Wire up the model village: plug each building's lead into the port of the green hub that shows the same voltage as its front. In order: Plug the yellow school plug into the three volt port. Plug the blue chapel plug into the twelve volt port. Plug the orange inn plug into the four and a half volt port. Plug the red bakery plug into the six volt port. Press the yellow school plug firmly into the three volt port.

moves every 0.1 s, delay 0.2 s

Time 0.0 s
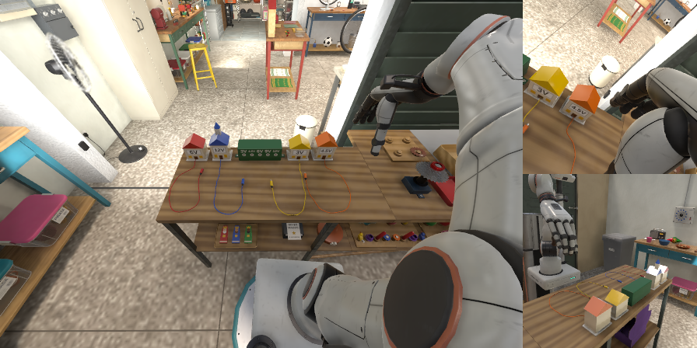C550 R586588365500600500506500600136t521485675i530648677m506649678r482650673l460647646e533532246

hold
Ri499500500m500498500
Ri497500500m500473498r500485502l500497502
Ri494500500m501437479r501441491l502469509
Ri493500499m502423446r502416458l509424494
Rm503445439r503430425l510414454
Rm502478457r502469435l506446436
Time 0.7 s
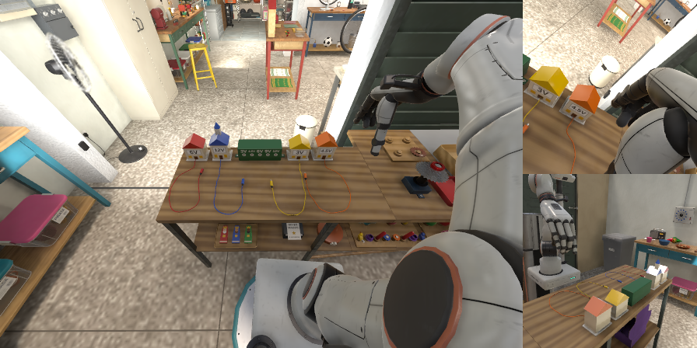C550 R586588365500600500506500600118t521485675i525648677m506600666r483607670l462626654e533532246

R500500500r501494470l501486452
Rm500499491r501500496l500501479
Ri500501500m500500494r501500496l501502491
R496502499501504501500t500506501i500496500l501501495
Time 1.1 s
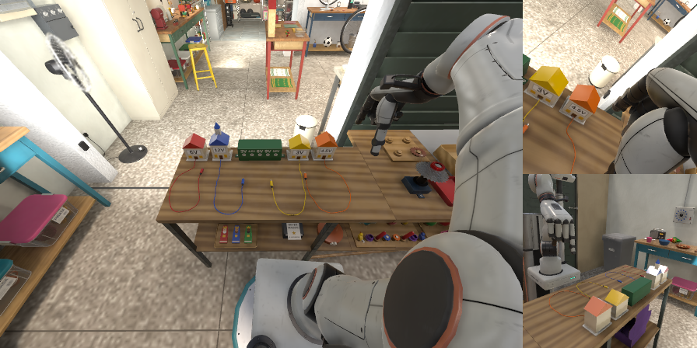C550 R586588365500600500506500600097t521484675i522643678m509562611r485556598l469555591e533532246

R490507498503511503500t500511501i500490500
R483512497505516504500t500513501i500488500
R477516497505517504500t500513500i500489499
R471520497504516503500t500512500i500488500
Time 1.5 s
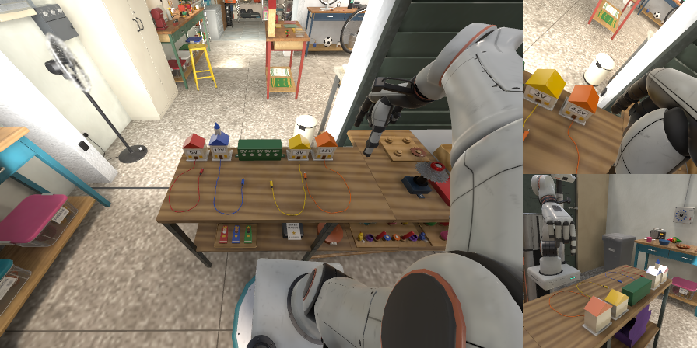C550 R583590365497600502517498599084t522493676i522635678m509562606r486557594l470556585e532533243

R468523496504515503500t500512500i500488500
R467524496504514503500t500513500i500486499
R468523497504513503500t500512500i500488493
R470521497504513503500t500510499i500488486
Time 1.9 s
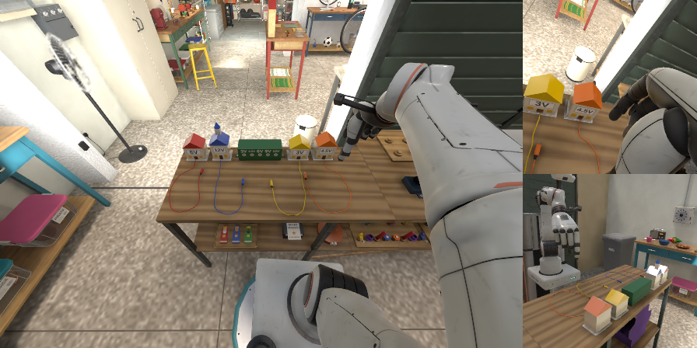C550 R570600364494599510541494591061t522508677i522620678m509562606r486557594l470556585e530536230

R470522497503513504500t500509494i501488481
R470522497503512504500t500510486i502489486
R470522497503512504500t501509484i502490493
R469523497503513504500t500503491i501492499
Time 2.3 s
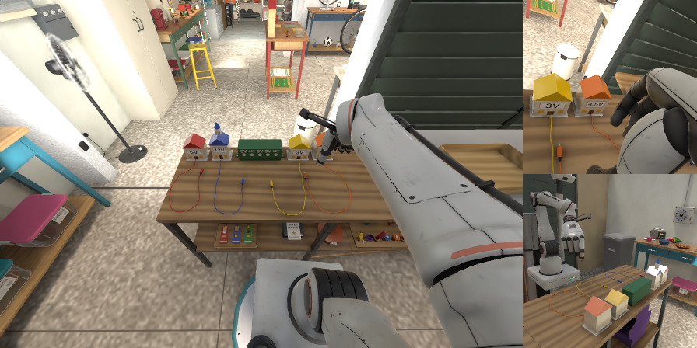C550 R556609363492598517558491581038t522523673i523601660m509562606r486557594l470556585e537539221

R468524497503514504500t501506491
R466525498503515504500t501510494
R463527497504516504500t502511495
R461529497504516505500t499497502i500498499
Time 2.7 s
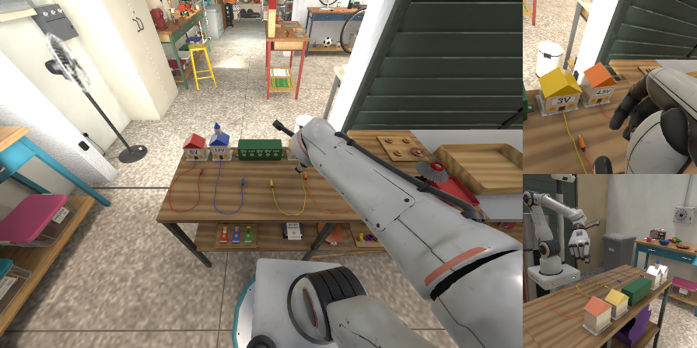C550 R542619362492597525574489566024t523532658i524593657m509562606r486557594l470556585e548539222

R461530497503516505500t500501498i501494497m500500497r500501497l500500498
R463531497503516505500t501502499i500500499m500499500r499500500l501500500
R464533498503516505500t501505497i500498499m500500501r499500500
R468536500503516506500t501501500i500503501r500500501l500500501
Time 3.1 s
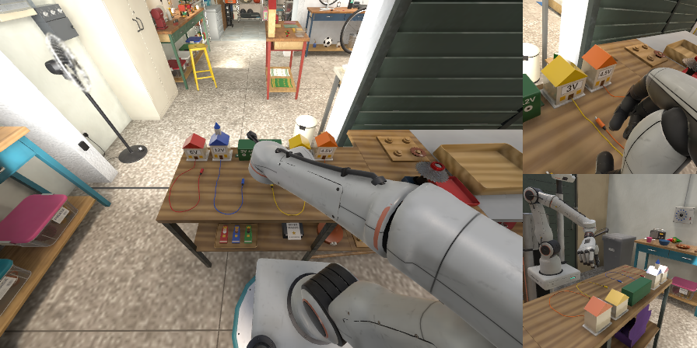C550 R525632361494594534589489545018t523537655i525589655m509562604r486557593l470556584e553534238

R472538501503517506500t500501500i500499500m500501500
R481536503503517505500t500505499i500496499m500500497r500501497l500500497
R490531504503516505500t500502500i499501500m500500501r499500500l501500500
R497524504503516506500m500500501r500500501
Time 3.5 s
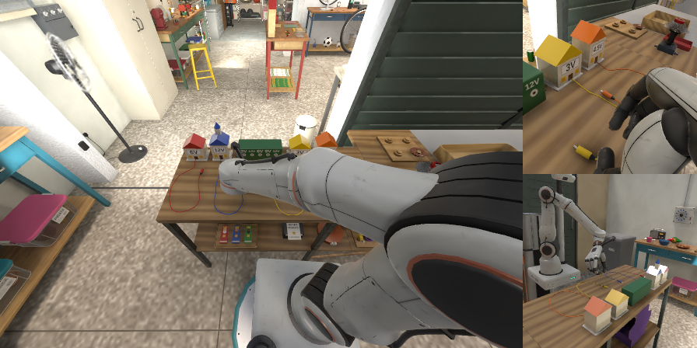C550 R512647362498591541598493521015t524540654i525591656m509562605r486557594l469556584e540531260

R500516503503516506500
R501509502502512504500i500501501
hold
hold
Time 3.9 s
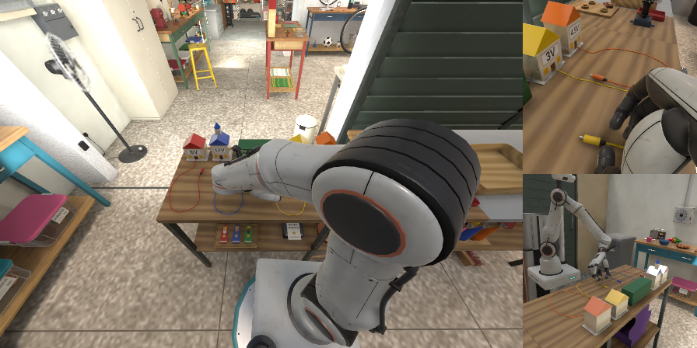C550 R510656364503588547600499496014t524542654i524592656m509562605r486557594l470556584e528533272

R502499499
hold
hold
R502499499
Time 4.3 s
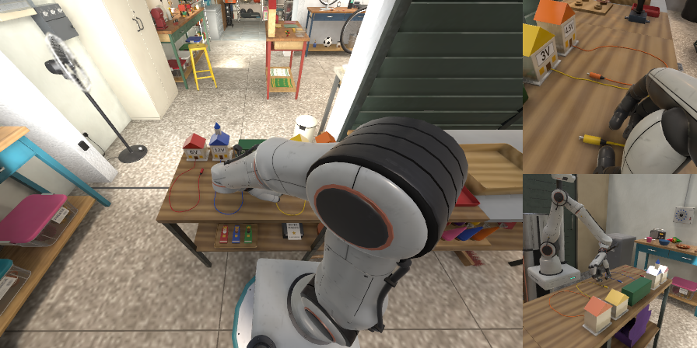C550 R510656364503588547600500494014t524542654i525592657m509562605r486557594l470556584e527534274

hold
hold
R504503505500498500500
R508507510500497500500
R509513512500496500500
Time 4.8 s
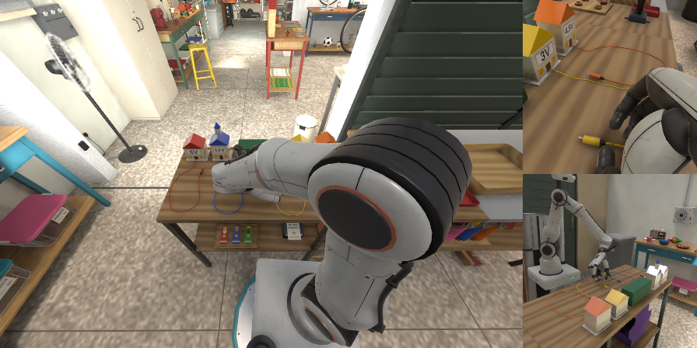C550 R511656364503588547600500494014t524542654i525592657m509562605r486557594l470556584e527534273

R508516510500496500500
R505516506
R503513502501499500500
R501510500
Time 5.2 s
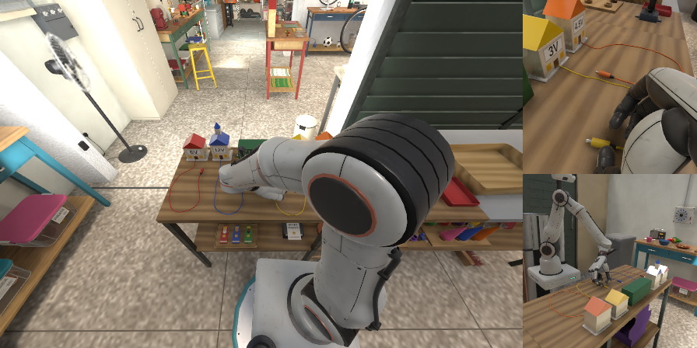C550 R514662369500589546600500500014t524542654i525592657m509562605r486557594l470556584e526534277

R501506499
hold
Rt500499501
Ri499500501
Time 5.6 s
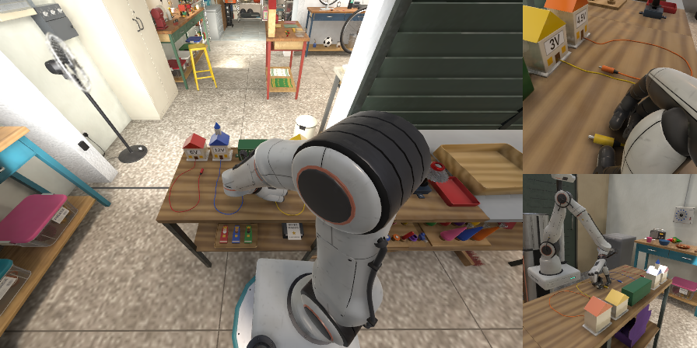C550 R514666369500588547600500501014t524542654i525592656m509562605r486557594l470556584e524535280

hold
Rt500502501i500498501
Rt500504501i500496501
hold
Rt499503500i500496500
R501502500t499503500i500496500
Ri500496500
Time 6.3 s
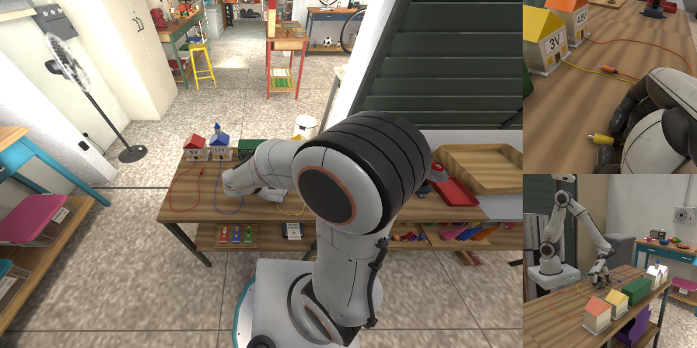C550 R514666369500588547600500501009t525545655i525589656m509562605r486557594l470556584e524535279

Rt499503500i500496500
Rt499503500i500496500
Rt499503500i500496500
Rt499503501i500496501
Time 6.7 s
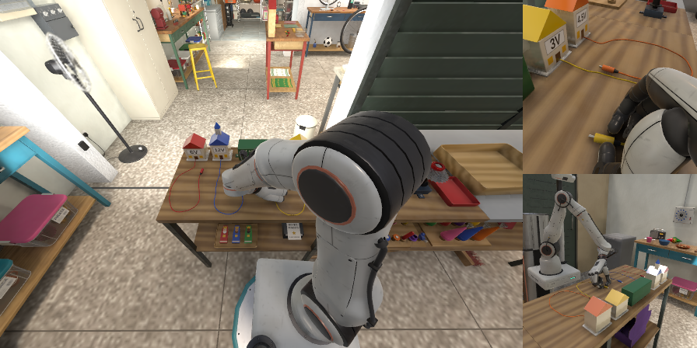C550 R514666369499588547600500501005t525547654i525585656m509562605r486557594l470556584e524535279

Rt499503501i500496501
Rt499503500i500496500
Rt499500500i500499500
Rt500502498i501497498m500500499r500500498l500500499
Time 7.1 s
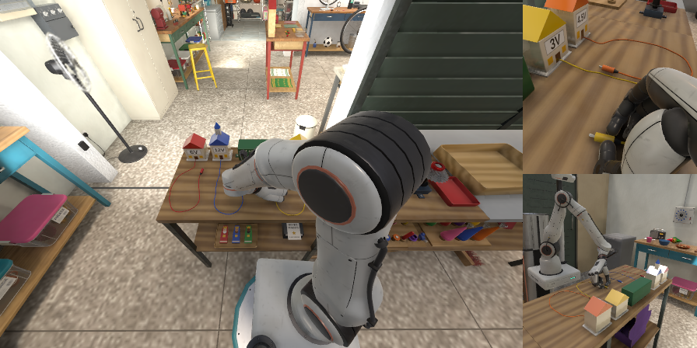C550 R514666370500588547600500501000t525550655i526581657m509562605r486557594l470556584e524535279

R501502499t500505498i501494497m500500495r500500496l500500496
R501499499t500507497i501493496r500500496l501500496
R501494499m500500495r500500496l501501496
R501485500i501494498m500500496r500500496l501501496
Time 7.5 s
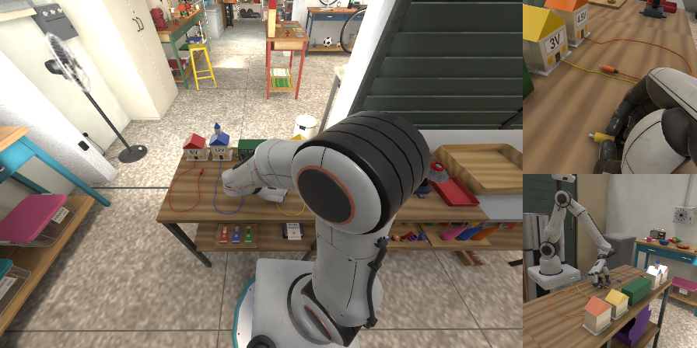C550 R514666369500588547600500501000t525551654i526579656m509562602r486557591l470556582e524535279

R500477502t500504499i500497499m500500496r500500496
R495473510500501500500t500503499i500498499m500500496r500501496l500501497
R489473521500502500500t500504499i500497499m500500496r500501496l500501497
R482483533500502500500t501505498i501496498m500500496r499501496l500501497
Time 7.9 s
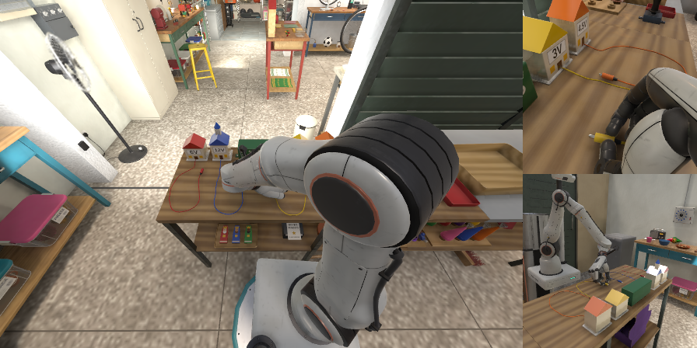C550 R514659370500588547600500501000t525551654i526579656m509562597r486557586l470557577e527534276

R477494541500502500500t501506498i501495498m500500496r499501496l500501497
R473500541500502500500t501506497i501494497m500501497r499501497
R469501537501502500500t501507497i501493496m500501497r500502498l500501498
R463500524m500502498
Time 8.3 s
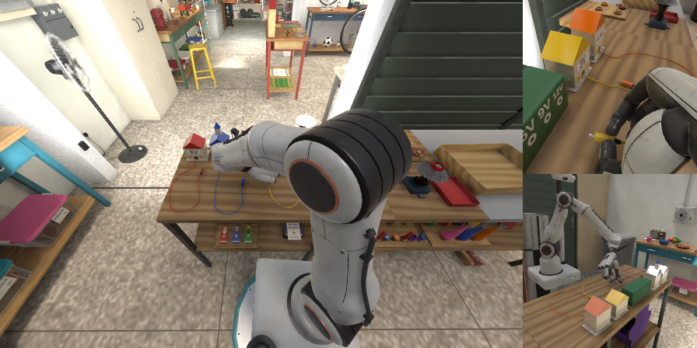C551 R505653385501589546600500497000t525551654i526579657m509562591r486558581l469558574e523537282

R459500511501501500500t501508497i502492497r500502499
R461500503501501501500
R469501500501501501500
R480503499501501501500
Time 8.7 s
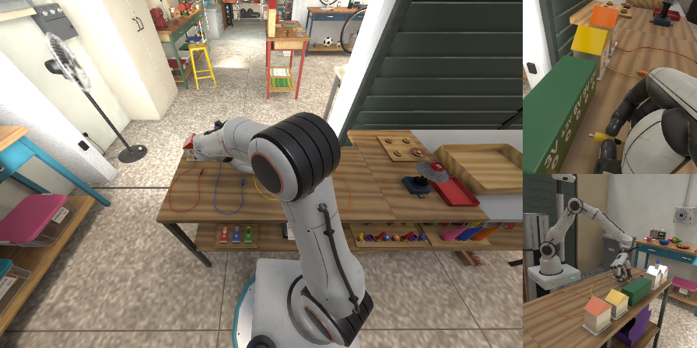C551 R489653394503589546600499494000t525551654i527578657m509564589r486560580l469559572e512544294

R490505499
R496504500
R500501499t501507497i500494497
Rt501505498i500496498r499501499
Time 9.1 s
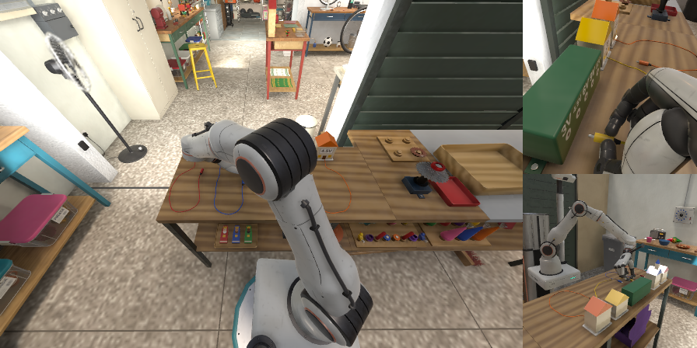C551 R481655394504588546600499493000t525551655i527578657m509564589r486560580l469559572e506548296

Rt501504498i500497498m500500501r499501500
Rr500500501l501500501
Rm500499502
R500499501499501500500
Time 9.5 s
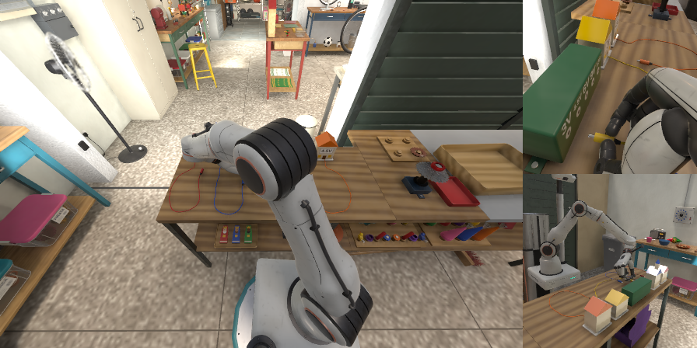C551 R481655394503588547600500493000t525551655i526579657m509564589r485561580l469559572e506548296

R499498505497502500500
R499498510496502500500
R499498514496502500500
R500499513496502500500l500500501
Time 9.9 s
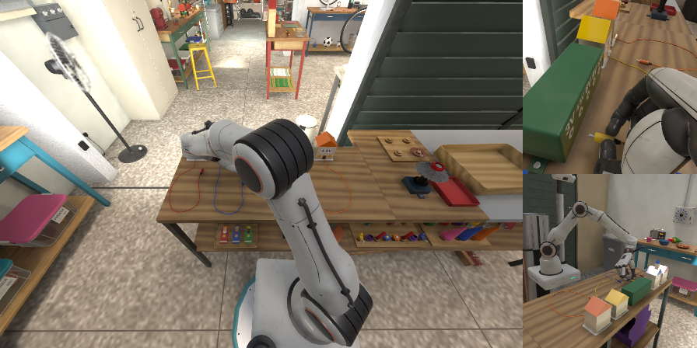C551 R480655396504590544600500491000t525551655i526579657m509563591r486561581l469559573e505549298

R499499508496501500500i501496498
R500498504497501500500t501505498i501495498m500501499l501500500
Rt500504498i500496498
R501499499l501500500
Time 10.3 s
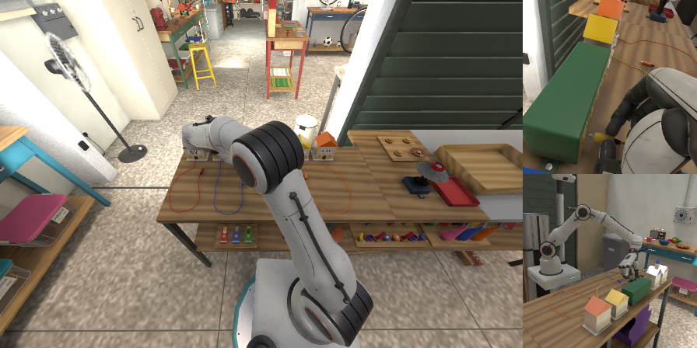C551 R480655400506592538599499489000t525551655i526579657m509563591r486561581l469559574e503554303

Rm500500501
hold
hold
hold
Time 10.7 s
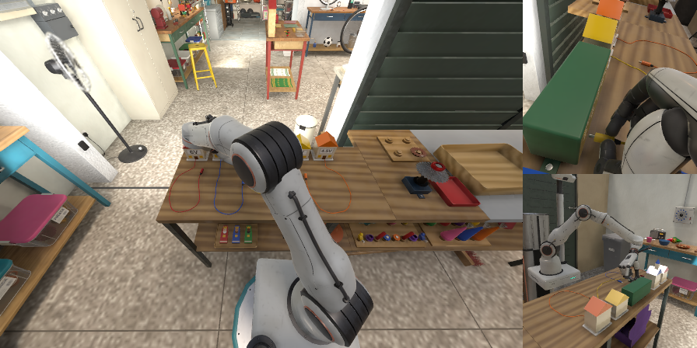C551 R480655400506593537599498488000t525551654i526579657m509564591r486561581l469559573e503554303

R501498499
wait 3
R500499501t501506497i501494497r500500501l500499501
R501499502t501508496i501492496r499500500
R501499502m500500499r499500499l500500499
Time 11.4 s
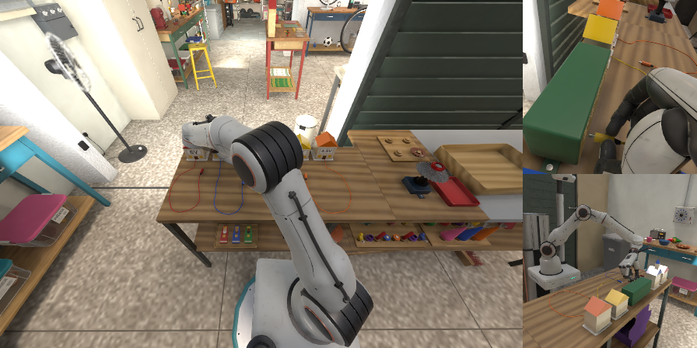C551 R480655400506593537599498488000t525551654i526579657m509564591r486561581l469559573e503554303

R501499502
R501500503r500501498
R501500503m500500499
R501499504t502509496i502492496
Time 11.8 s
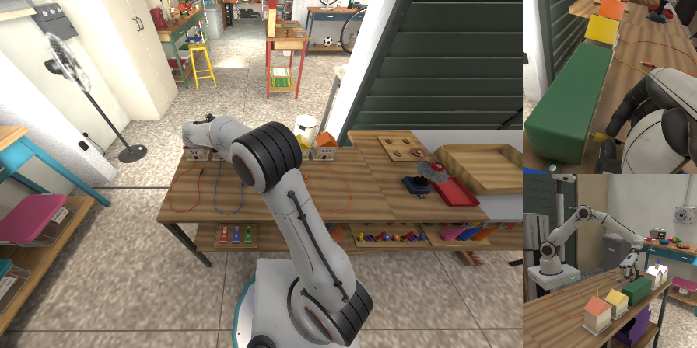C551 R480655402506593537599498488000t525551654i526578657m509564590r485560580l469559573e503555304

R501499505t502511495i502490495
R501500506t502513495i502488494
R501500507t503514494i502487493
R501500507t504516493i503485492
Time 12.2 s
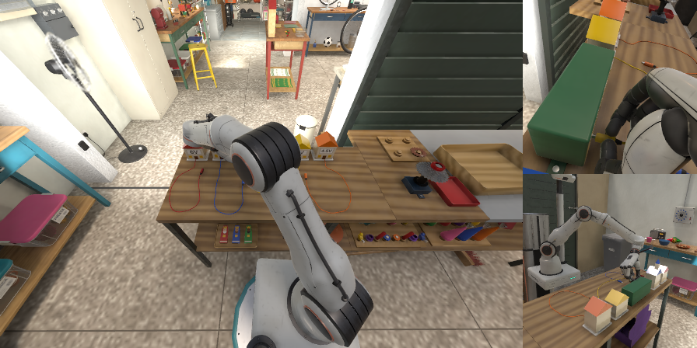C550 R480655403506593537599498488000t524552654i526578656m509564589r486561580l468559572e502556305

R501500508t505517492i503483490
R501500508
R500499509i501482489
Rt503512494i495487492
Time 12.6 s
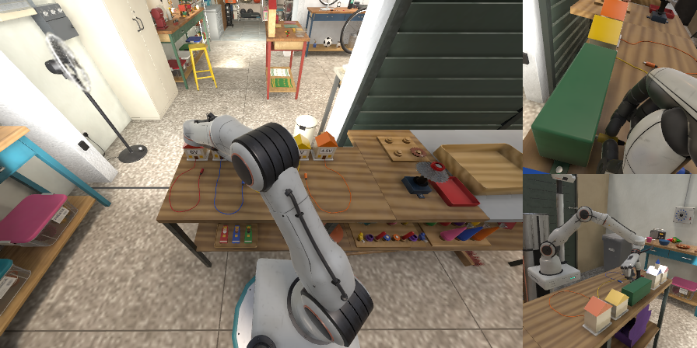C550 R480655404506593537599498488000t522553654i529579657m509564589r486561580l468559572e502557306

Rt503511495i497489495
Ri500487494
Rt504512495i501487493
Rt505513494i503486492
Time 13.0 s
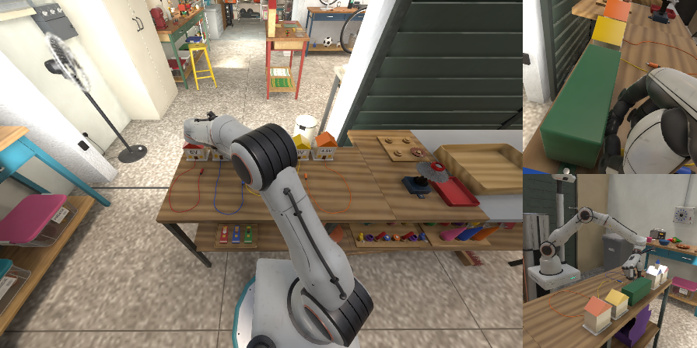C551 R479655406506593537599498488000t522559651i529573654m509564589r486561580l469559572e502558307

R501499498
R501499494501499500500t504506496i501494495m500500503r500499502l501499502
R501500488503499500500t503493501i499509500m500500506r500499505l501499505
R500501481504499500500t502483504i498517501m500497511r500497512l502496508
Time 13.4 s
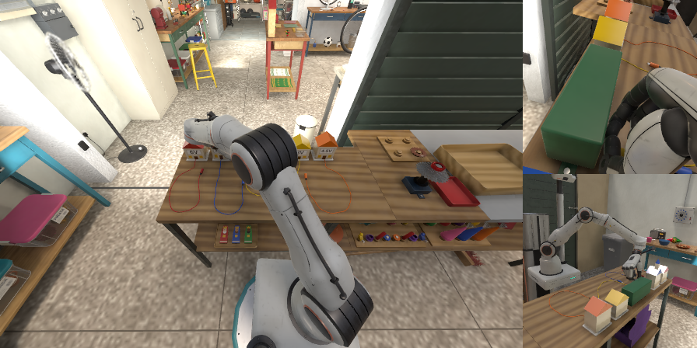C551 R480655406506593537599498488000t522559652i527572655m509564589r486561580l469559572e502558307

R500501475503498500500t502482505i498518502m499498512r500498507l501498509
R500501473503498500500t500488502i498513502
R501501474503499501500t500496499r500500503l500500503
R501501479503499501500m500501502l501500502
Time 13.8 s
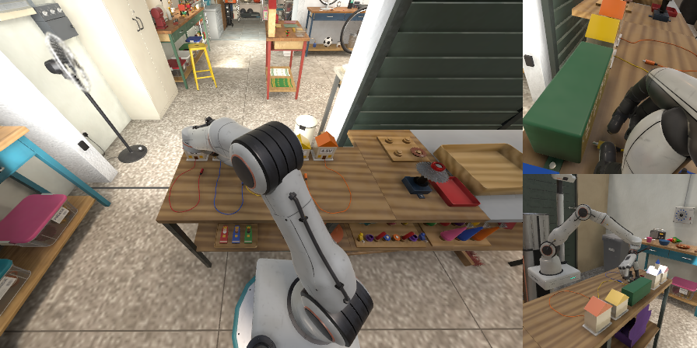C551 R479656399505591542600499491008t524545655i525588656m509561600r486558590l470555581e503553301

R500500485502499500500r500500503
R500500492501500500500r500499502
Rm500500501
Rt500501500
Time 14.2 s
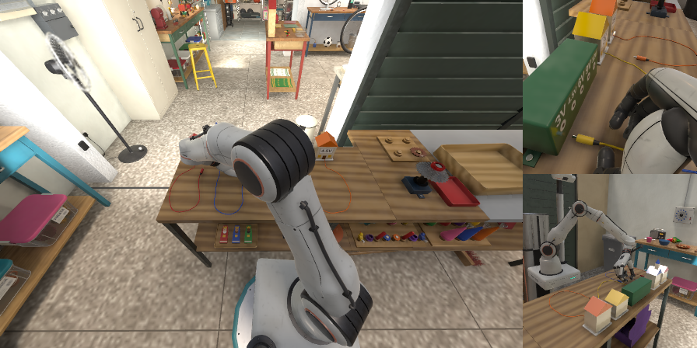C551 R479656391503588547600500493016t524540654i524594657m509562605r486558592l470555584e505548295

hold
R502499500
R503501504
R504503510
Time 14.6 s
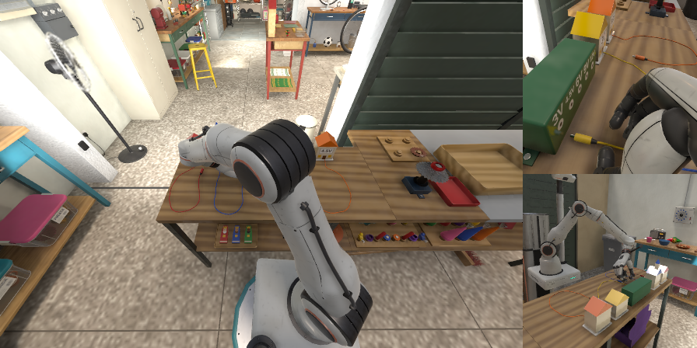C551 R479657390503588547600500492015t524541654i524594657m509562605r486557594l470556585e505548295

R505505514
R506506516500501500500
R505510513
R504513510
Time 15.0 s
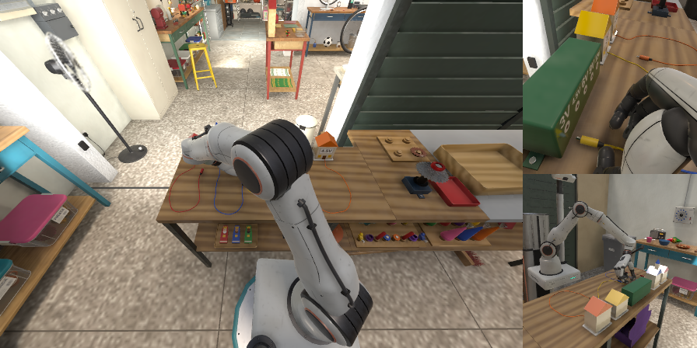C551 R480658395503588546600500492015t524541654i524594657m509562605r486557594l470556585e504550298

R503513505501500500500
R501510501
R500507499
R500504499
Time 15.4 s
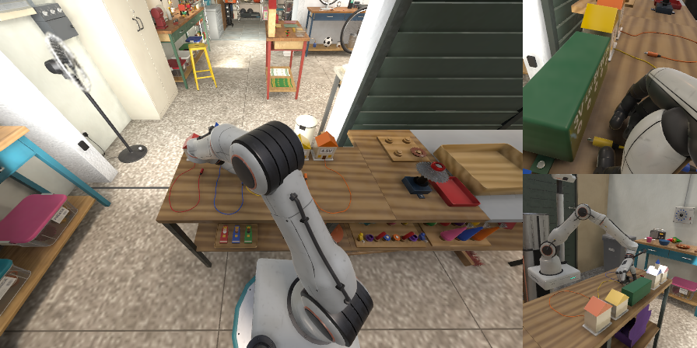C551 R482664399504589546600500491015t524541654i524594657m509562605r486557594l470556585e503553302

hold
Rt500501500i500499500m500500499
Rt501505498i501495498m500500496r500501496l500500497
Rt501508497i501492497m500500495r500500496l501500496
R501501499m500500495r500500496
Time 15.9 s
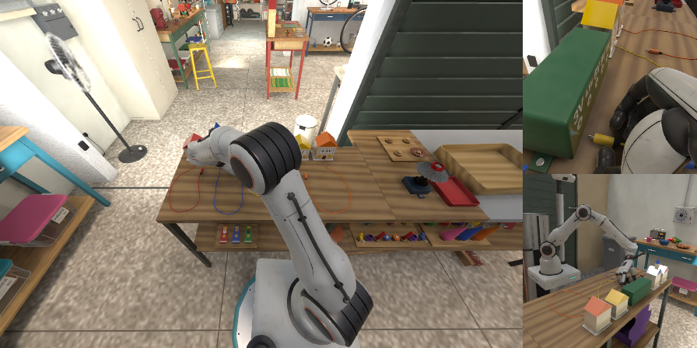C551 R482666399504588547600500491015t524541654i524593656m509562605r486557594l470556585e502554303

Rt500505499i500495499m500500495r500500496l501501496
R501498499t500503500m500500496r500500496
Rt500503500i500497500m500500496r500501496l501501497
R501498499t500503500i500496500m500500496r500501496l500501497
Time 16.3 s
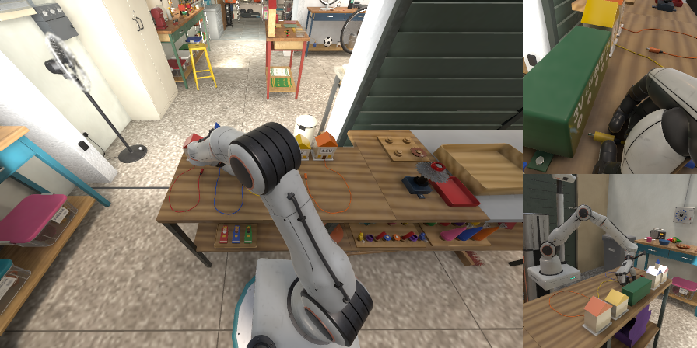C551 R482666399504588547600500491003t525549651i526586653m509562598r486557589l470556580e502554303

Rt500504500i501496500m500500496r500501496l500501497
Rt500504500i501496500m500500496r500501496l500501497
Rt500502501i500498501m500501497r499501497l500501497
Rt499500501i499500501m500502498r499502498
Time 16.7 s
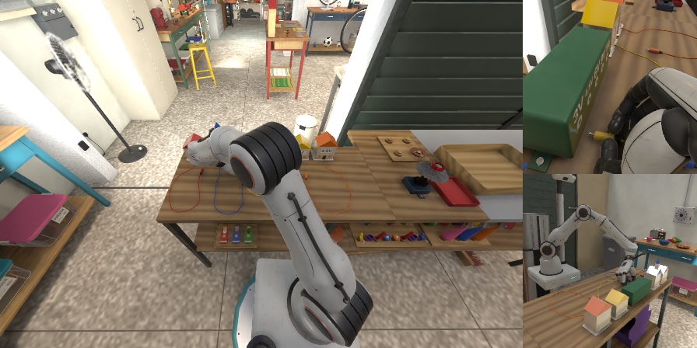C551 R482666399504588547600500491000t525552652i526582654m509562594r486558584l470557576e502554303

Rt500501500i500499500l500501499
Rt500502500i500498500r500502499
Rt500503499i500497499
Rt500504499i500496499
